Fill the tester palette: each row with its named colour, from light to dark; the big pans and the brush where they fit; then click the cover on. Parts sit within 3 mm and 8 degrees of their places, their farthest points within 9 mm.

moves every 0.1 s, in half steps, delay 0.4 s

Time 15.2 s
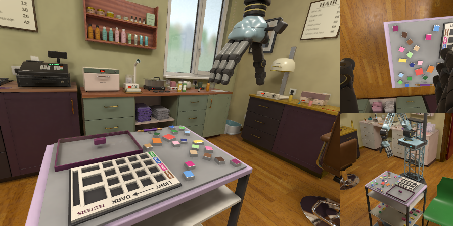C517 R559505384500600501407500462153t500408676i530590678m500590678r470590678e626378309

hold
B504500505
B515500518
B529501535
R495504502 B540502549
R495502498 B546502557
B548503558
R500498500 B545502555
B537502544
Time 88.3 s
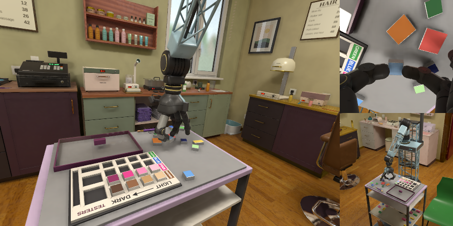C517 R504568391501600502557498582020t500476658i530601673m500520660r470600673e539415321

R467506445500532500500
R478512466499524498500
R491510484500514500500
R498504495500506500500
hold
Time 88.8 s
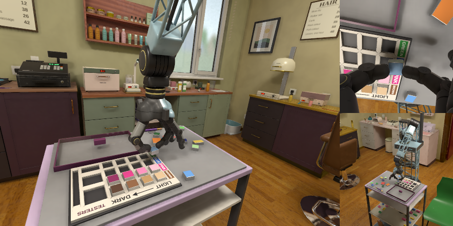C517 R490568367502600501583498556020t500476658i530601673m500520660r470600673e531416298

hold
hold
R501508502m500497499r500501500
R502520499i500502499r500503499
R502524499t500502499i500504498m500498500r500505498
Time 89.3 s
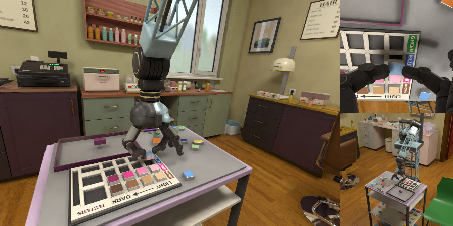C517 R489570365502600501587497550020t500476658i530601673m500520660r470600673e529418296

R502520499i500506496r500506497
R500514500i500507496r500506496
R500510500i500506496r500506496
Ri500505497r500505496
Ri500504497m500498499r500505497
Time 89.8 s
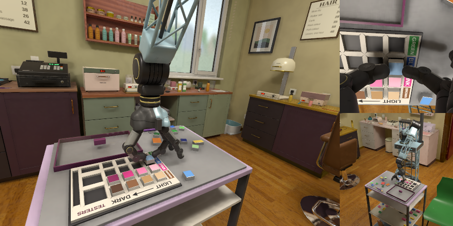C517 R489573365502600501586497550020t500476658i530604672m500520660r470604672e528420297

R500500500i500504498
Ri500503498r500503498
Rt500501499m500499499
Rt500501500i500498501m500499500r500499500
Rt500499500m500501500r500499501
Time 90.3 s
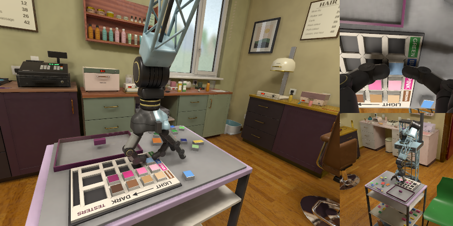C517 R489575365502600501587498550020t500476658i530612667m500520661r470612666e527421297

hold
Rt500498500m500502500
Rt500497500i500503498m500504500r500503498
Rt500498500i500508494r500507494
Ri500510493r500509493
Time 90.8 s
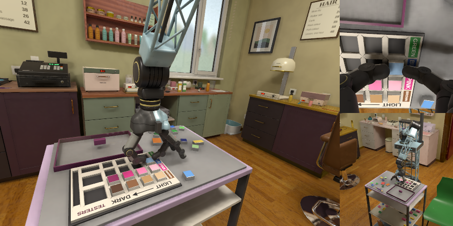C517 R489575365502600501587498550021t500476658i530612666m500520660r470613666e527421297

R500498500i500508493r500508494
R502486499i500505496r500506496
R507476497i500503497
R526470489500504500500r500501499e516472482
R548474481500506500500e522462481
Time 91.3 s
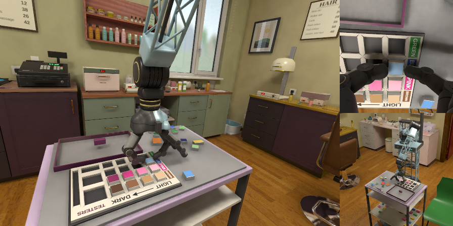C517 R489575365502600501587498550027t500474658i530621660m500524661r470622659e527421297

R567482473500508500500r500502498e528458485
R577490470500510500500e531458491
R579496467500512500500e530462493
R577500466500512500500r500503497e527466497
R570502471499510498500e522474499
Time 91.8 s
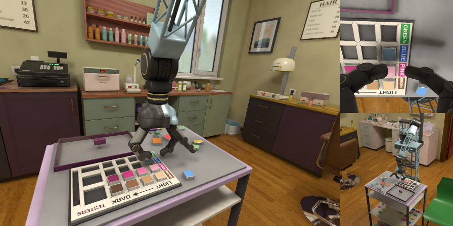C517 R496569362502600501588498547028t500474658i530624657m500524661r470623659e531415295

R558504477497510499500e516482502
R537508486497508499500e509492505
R521510493499506498500e500500504
hold
R501502497500502500500
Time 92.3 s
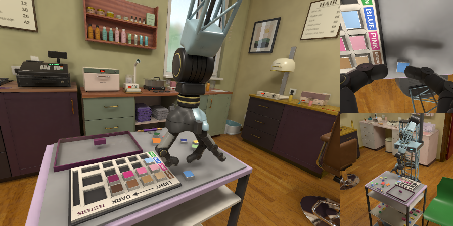C517 R516569354501600501592498538028t500474658i530624657m500524661r470622659e539405294

hold
hold
R500516500
R500530500
R501532502
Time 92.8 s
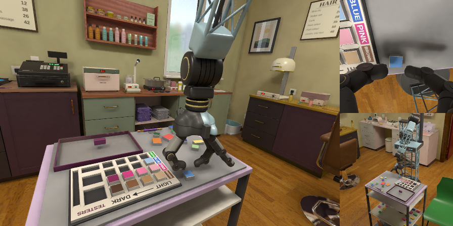C517 R520571352501600500594498534028t500474658i530624657m500524661r470622659e540404295

R501524502
R500514500
R500504500
hold
hold
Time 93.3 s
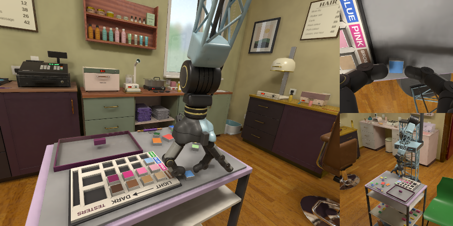C517 R520576352502600500594498534028t500474658i530624657m500524661r470622659e538407297

Rt500502500m500498500r500502498
Rt500505500m500494499
hold
Rt500504500m500495500r500503497
Rt500499499m500499499
Rt500501499i500496504m500496498r500501499
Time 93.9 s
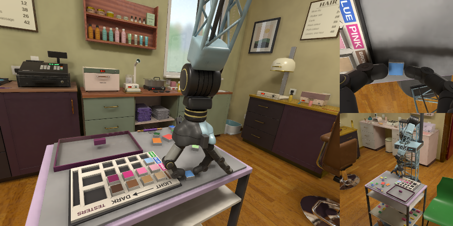C517 R520577352502600500594498534027t500474658i530624657m500524661r470622659e537408299

R500500500t500501498i500493506r500497503
R498486501t500503499i500493506m500495499r500494505
R492470501i500492506r500494505
R470460507501498497500i500492506r500494504
R442462512501494497500i500492506m500495498r500496503
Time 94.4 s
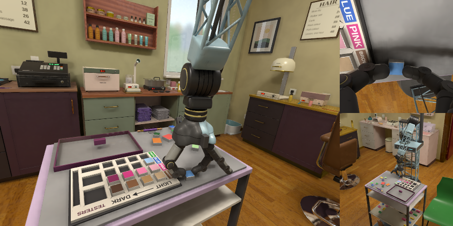C517 R520577352502600500594498534021t500476658i530624657m500520660r470621661e537408298

R416474518501490497500i500492505r500497502
R404486521501488497500i500492505r500495503
R398496521503488497500r500497502
R399502518503490497500i500494503r500497502
R411504517501490497500r500497502
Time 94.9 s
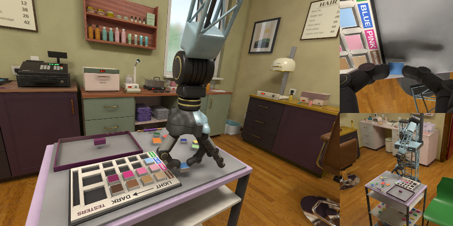C517 R511569354502600501593497537020t500476658i530611668m500520660r470612667e536407291

R426504515502490499500i500496502r500497501
R450508511502492499500
R474510505502494499500r500498501
R490508502501496502500r500495502
hold
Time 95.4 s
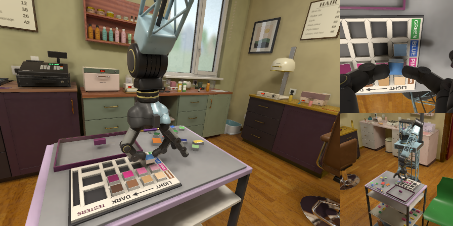C517 R487568358506600502589493545020t500476658i530602673m500520660r470608670e528418288

hold
hold
hold
R500508500i500501499m500496498r500501500
R500518500i500503498r500503499
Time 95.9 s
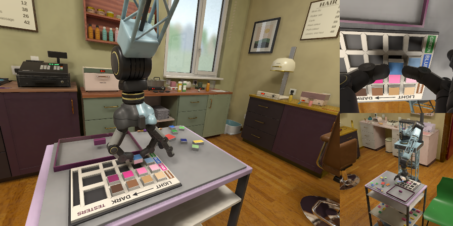C517 R480570360506600504587493550020t500476658i530600674m500520660r470601673e525423288

R500520500t500502499i500505497m500497498r500505498
R502518499i500507496r500506497
R502514499i500507496r500506496e492512497
R500510500i500506496r500506496
R500504500i500505497m500498499r500505496
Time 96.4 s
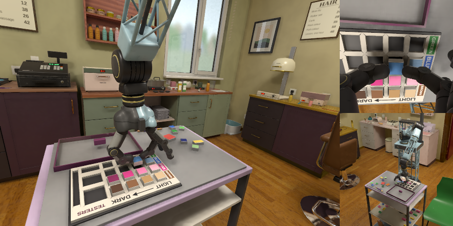C517 R480572360506600504587493550020t500476658i530602673m500520660r470602673e524424288

Ri500504498r500504497
Ri500504498r500504498
hold
Rt500501499
Rt500501500i500499500m500499500r500498501
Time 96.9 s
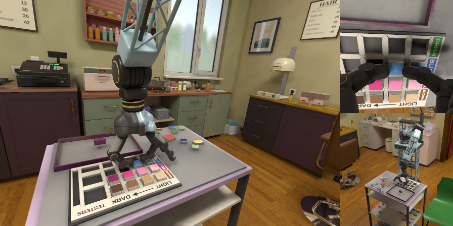C517 R480575360506600504587493549021t500476658i530612667m500520660r470611667e523426288

Rt500499500i500499501m500501500r500497501
Rr500499500
Rt500498500m500502500r500499500
Rt500497500i500504497m500504500r500506496
Rt500498500i500507494r500509494
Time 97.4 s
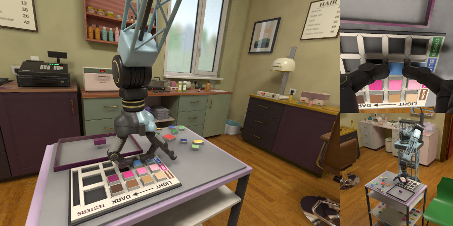C517 R480575359506600504587493550021t500476658i530613666m500520660r470613666e523426288

Ri500509493r500509493
R500498500i500507494r500507494
R502486504i500505496
R506472513i500502498r500504497
R515470539i500504497
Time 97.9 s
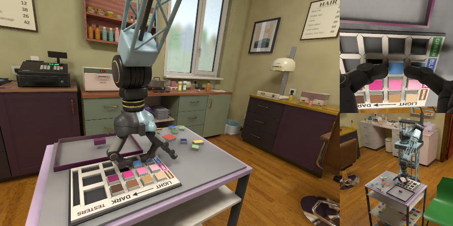C517 R480575359506600504587493550027t500474658i530619662m500524660r470620661e523426288

R525476567i500502498
R532488591498498501500
R537494599
R539498603499498503500
R539500603
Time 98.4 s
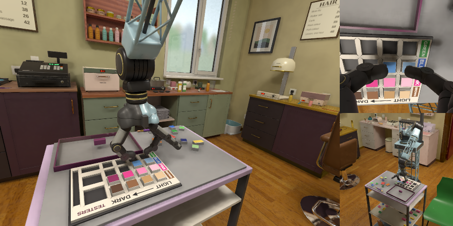C517 R483569367506600504587493550028t500473658i530624658m500524660r470625657e525424293

R537500604499498503500
R536502602
R538500601499500503500e516524570
R538500601
R538500601499498503500
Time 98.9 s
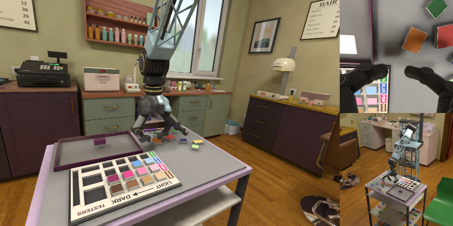C517 R491569392505600503586494551028t500473658i530624657m500524660r470625657e528425309

R537500604
R539500603501498502500
R536502600501498502500
R533504588499498503500
R529506575
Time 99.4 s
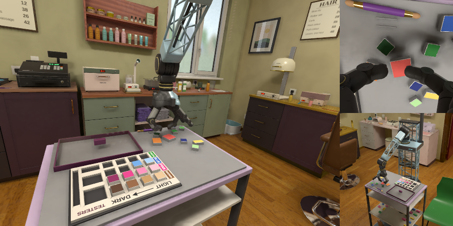C517 R501569420503600501585496553028t500473658i530624657m500524660r470625657e532432330

R519508548
R509510526501500502500
hold
R502502504
hold
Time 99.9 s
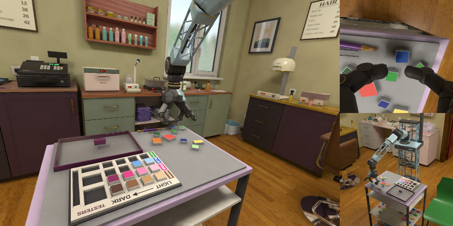C517 R509570445502600500584498554028t500473658i530624657m500524660r470625657e540443350

hold
R501514502
R500528504
R500530504
R499520503
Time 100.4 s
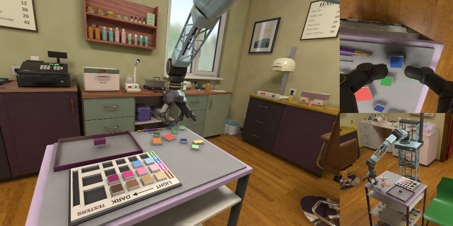C517 R510571446502600501584498554028t500473658i530624657m500524660r470625657e541444352

R502510499
hold
hold
hold
R500500500
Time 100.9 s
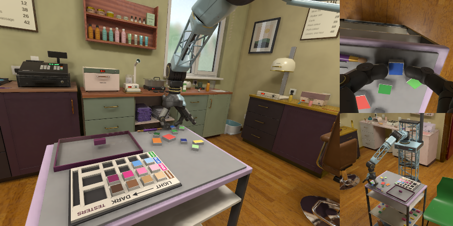C517 R510577447502600500584498554028t500473658i530624657m500524660r470625657e540448353

Rt500502500m500498500
Rt500505500m500495500
Rm500495500
Rt500504500m500495500
Rt500499500m500498499
Rt500501499i500496503m500496498r500497502
R500500500t500501498i500493506m500496497r500493506
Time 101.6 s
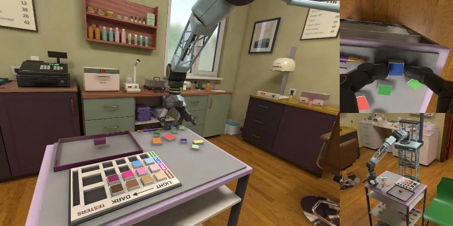C517 R510577447502600501584498554023t500476658i530624657m500522660r470625657e540448353

R499486498t500503498i500493506m500495498r500493506
R497470493i500492506r500492506
R486460469t500503499i500492506r500492506e488464464
R474462441502500499500i500492506r500492506
R462474418i500492505r500492505
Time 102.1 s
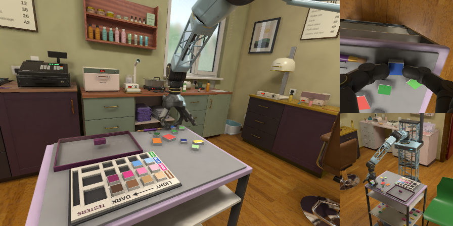C517 R510576447502600501584498554021t500476658i530619662m500520660r470619662e540447353

R460486409501502497500i500493504
R459496402
R456498401i500494503r500495503
R456498401499502498500i500495503r500494503
R457498403
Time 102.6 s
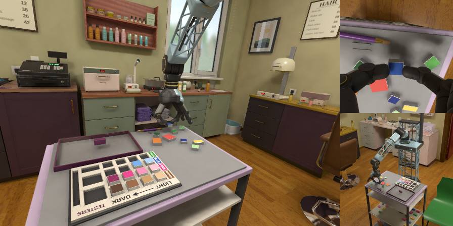C517 R504568433502600502584498554020t500476658i530608670m500520660r470608670e537438343

R457500403501502497500e475484424
R457498403e474488422
R456498401
R457500403501500497500
R459500402
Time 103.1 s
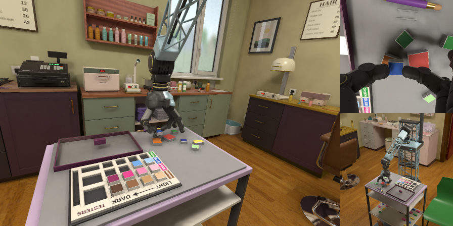C517 R492568404503600502586496552020t500476658i530601674m500520660r470600673e529429320

R456498401499502498500
R459498402499502498500
R458500405
R462504414499500498500
R471506430499502498500
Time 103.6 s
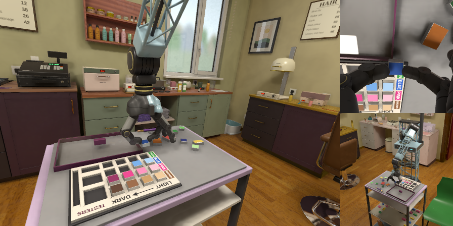C517 R480568377505600503586494551020t500476658i530600674m500520660r470600674e525425300

R482508453499502498500
R489508474
R494506492
R499502498500500500500
hold
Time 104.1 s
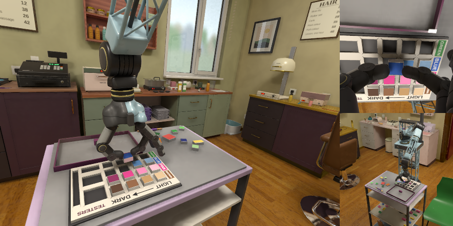C517 R472568357506600503587493550020t500476658i530600674m500520660r470600674e524425287

hold
R500510500m500497499
R501520497i500502499r500502499
R501522497t500502499i500504498r500504498
R500518500i500506496m500498499r500506497
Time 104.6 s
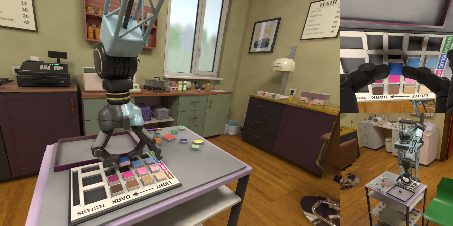C517 R471570355506600503587493550020t500476658i530600674m500520660r470600674e523426284

R501514502i500507496r500507496
R500510500i500507496r500507496
R500504500i500506496r500506496
Ri500504497m500498500r500505497
Ri500503498
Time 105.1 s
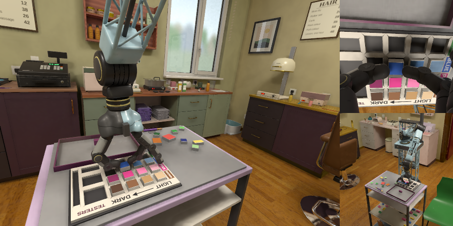C517 R471574354507600503587493550021t500476658i530605671m500520660r470605671e522429285

Rt500501499i500503498r500503498
Ri500501499m500499499r500501499
Rt500501500i500499500r500499500
Rt500499500i500498501m500500499r500499501
Ri500499501m500501500
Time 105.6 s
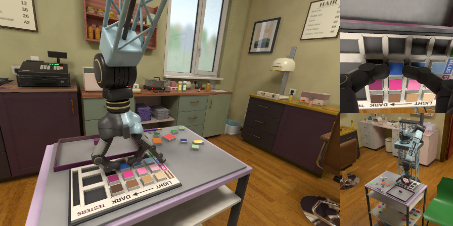C517 R471575354506600503587493550020t500477658i530613666m500520661r470613667e521429285

Rt500498500m500502500
Rt500498500
Rt500497500i500505496m500504500r500505496
Rt500498500i500509493m500503500r500508493
Rt500499500i500510492m500502500r500510492
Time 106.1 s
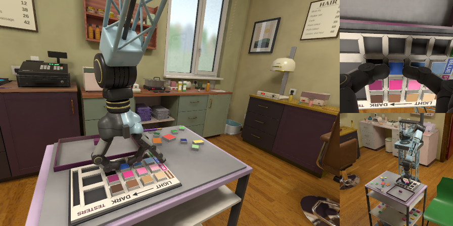C517 R471575354506600503587493550022t500476658i530612667m500521660r470613667e521429285

hold
R503498501i500504497
R503486503
R508472508500498500500
R527470525500492500500i500501499r500501499e514476507
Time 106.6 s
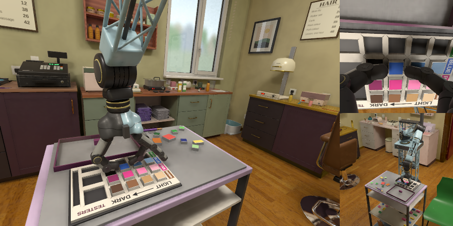C517 R471575354506600503587493550027t500474657i530620660m500524660r470621660e521429285

R545476548500484500500
R559486564500472500500
R568494570500462500500r500501499
R571496571500456500500
R572498573500454500500
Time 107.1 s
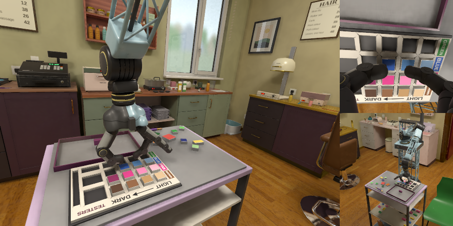C517 R475570358506600504584493553028t500473658i530624658m500524660r470623658e523426286

R570500574500454500500
R569500572500454500500
R571500571500454500500
R572500573500454500500
R572500573500454500500
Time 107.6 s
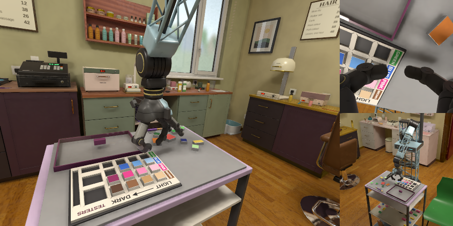C517 R493569378504600506558492581028t500473658i530624657m500524660r470624657e531418303

R569500572500454500500
R561502565501458502500
R551504552501464502500
R534508533500474500500
R519510518500484500500
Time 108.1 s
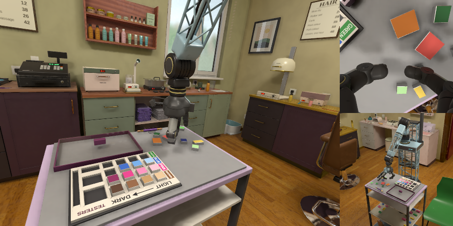C517 R512569398502600508518492598028t500473658i530624657m500524660r470625657e543412325

R506508508
hold
hold
hold
hold
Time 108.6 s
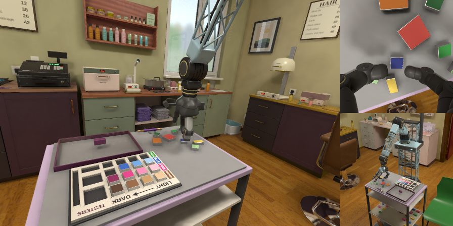C517 R521571409499600508492492599028t500473658i530624657m500524660r470625657e553411339

R501514502
R500528504
R500530504
R501522502
R500512500
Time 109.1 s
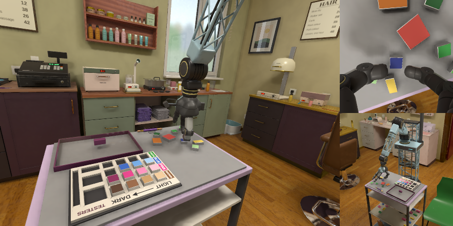C517 R521571409499600508492492599028t500473658i530624657m500524660r470625657e554411340

hold
hold
hold
hold
Rt500502501m500498500
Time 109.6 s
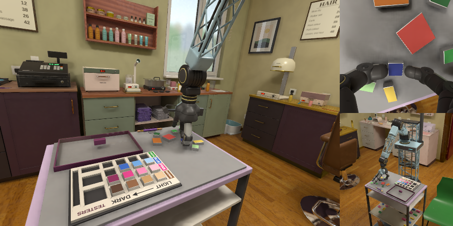C517 R521577409499600508492492599028t500473658i530624657m500524660r470625657e552415342

Rt500505501m500495500
Rt500505500m500495500
Rt500504500m500495500
Rt500500499m500498499r500499501
Rt500501498i500494505m500495497r500494505
R500498500i500493506r500493506
R499486498t500503499i500492506m500495498r500492506
R495472493502502499500t500503499i500492506r500492506
R478462479502510499500i500492506r500492506
